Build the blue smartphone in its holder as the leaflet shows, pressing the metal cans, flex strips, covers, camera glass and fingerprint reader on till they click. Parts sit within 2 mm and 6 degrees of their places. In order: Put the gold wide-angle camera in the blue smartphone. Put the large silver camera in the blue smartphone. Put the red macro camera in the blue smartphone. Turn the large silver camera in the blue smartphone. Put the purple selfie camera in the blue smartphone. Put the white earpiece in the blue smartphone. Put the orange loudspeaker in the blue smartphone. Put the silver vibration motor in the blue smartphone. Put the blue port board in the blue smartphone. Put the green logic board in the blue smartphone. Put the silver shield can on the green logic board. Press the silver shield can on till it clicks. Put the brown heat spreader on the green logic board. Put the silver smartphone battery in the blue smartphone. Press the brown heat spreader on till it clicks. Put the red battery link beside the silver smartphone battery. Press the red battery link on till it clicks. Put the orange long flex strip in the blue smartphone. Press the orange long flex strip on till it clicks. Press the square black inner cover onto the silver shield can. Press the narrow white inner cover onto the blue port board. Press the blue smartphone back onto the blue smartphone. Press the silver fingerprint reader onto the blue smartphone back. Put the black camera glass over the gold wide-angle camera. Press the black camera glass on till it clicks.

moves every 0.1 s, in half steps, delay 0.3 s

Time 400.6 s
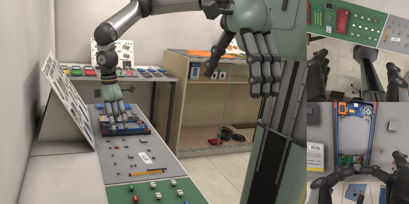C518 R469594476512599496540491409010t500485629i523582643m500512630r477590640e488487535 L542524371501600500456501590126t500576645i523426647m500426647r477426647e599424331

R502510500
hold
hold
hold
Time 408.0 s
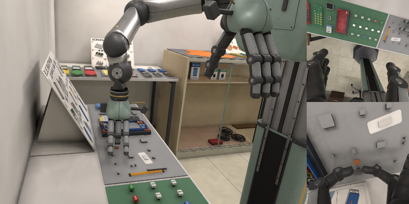C518 R478599445501600497515496401016t500482629i523603629m500516630r477603629e485495513 L542524371501600500456501590126t500576645i523426647m500426647r477426647e599424331

R502524501e501508489
R500522502
R500516500
R502512501
hold
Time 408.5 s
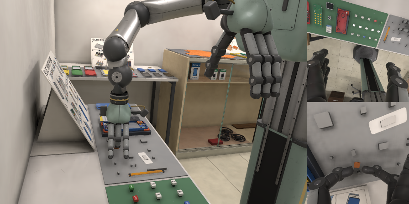C518 R478603445501600497515497401016t500482629i523603629m500516630r477603629e485497512 L542524371501600500456501590126t500576645i523426647m500426647r477426647e599424331

R502500501
hold
hold
Rt500504500m500497500
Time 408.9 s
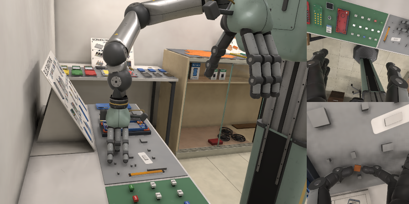C518 R478605445501600497515496401015t500482629i523603629m500516630r477603629e486498511 L542524371501600500456501590126t500576645i523426647m500426647r477426647e599424331

Rt500506500m500495500
hold
Rm500495500
Rt500499500m500499500
Rt500500499i500499501m500496498r500499501
Rt500502498i500496504m500495497r500495504
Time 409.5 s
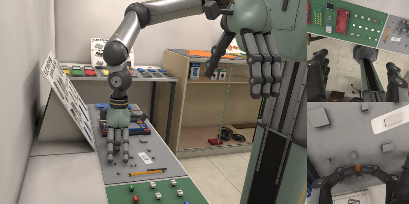C518 R478605445501600497515496401008t500486629i523603629m500512631r477603629e486498511 L542524371501600500456501590126t500576645i523426647m500426647r477426647e599424331

Ri500493506r500494506
Ri500493506m500495497r500494505
Ri500494505r500494505
Ri500495504r500494505
Ri500496503
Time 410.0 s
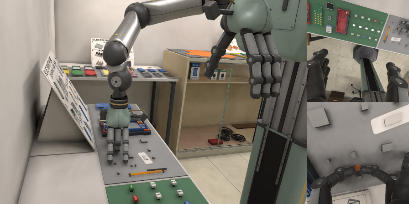C518 R478605445501600497515496401008t500486629i523598633m500512631r477599633e486498511 L542524371501600500456501590126t500576645i523426647m500426647r477426647e599424331

hold
hold
R502494501
R502482501
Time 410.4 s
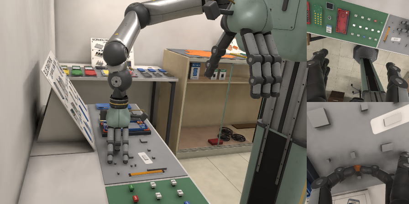C518 R478605445501600496515496401008t500486629i523594637m500512630r477594637e486498511 L542524371501600500456501590126t500576645i523426647m500426647r477426647e599424331

R500474500
R502476500
R502484501
hold
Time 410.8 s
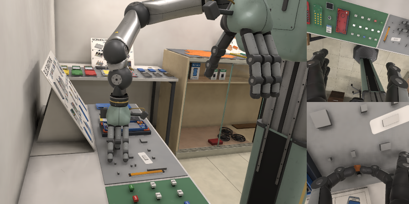C518 R478603445501600496515496401008t500486629i523592638m500512630r477592638e485497512 L542524371501600500456501590126t500576645i523426647m500426647r477426647e599424331

hold
hold
R502484500
R500470502500498500500
R496466516498482500500
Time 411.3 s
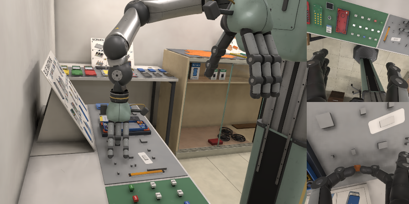C518 R478601445501600496515496401008t500486629i523592638m500512630r477592638e485496512 L542524371501600500456501590126t500576645i523426647m500426647r477426647e599424331

R493474531498462499500
R488484542498446499500
R484494550497436497500e500476533
R484498551497432497500e502478531
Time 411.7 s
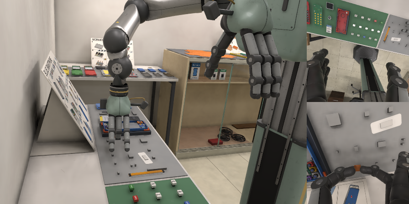C518 R477595447501600496524496403008t500486629i523592638m500512630r477592638e485493515 L542524370501600500456501590126t500576645i523426647m500426647r477426647e599424331

R483498554497432497500e500476525
R484498551499430496500e501480520
R484498551499430496500e502486516
R484498551499432496500e501486512
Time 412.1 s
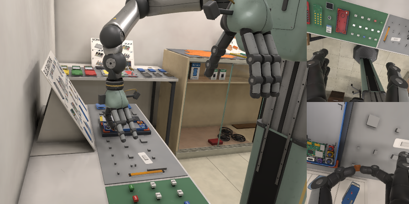C518 R474594457506600495566493425008t500486629i523592638m500512630r477592638e485488523 L542524371501600500456501590126t500576645i523426647m500426647r477426647e599424331

R484500551501432496500e499482504
R484498551501432496500
R485498547501436498500
R488500540503444497500
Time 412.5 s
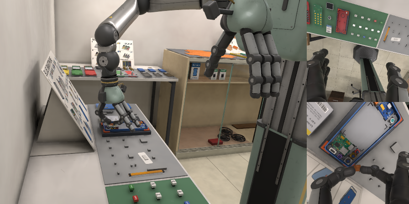C518 R470594469511599499594489468008t500486629i523592638m500512630r477592638e485484527 L542524371501600500456501590126t500576645i523426647m500426647r477426647e599424331

R490502535503452497500
R492506527501462498500
R497512521502472500500
R499514513500484500500
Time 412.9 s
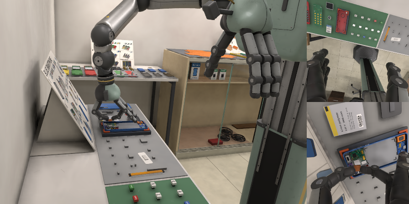C518 R467594479513599506598486512008t500486629i523592638m500512630r477592638e485481528 L542524371501600500456501590126t500576645i523426647m500426647r477426647e599424331

R501514504
R502508500
R502502500
hold
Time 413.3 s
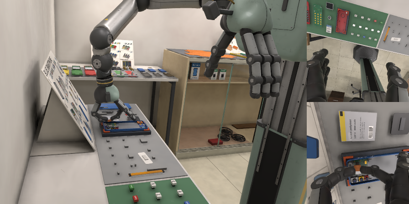C518 R466597482513599508594485529008t500486629i523592638m500512630r477592638e485481528 L542524371501600500456501590126t500576645i523426647m500426647r477426647e599424331

hold
R504502501
R504504501500500498500m500496499
R502504501t500501500m500499500
Rt500499500m500501500
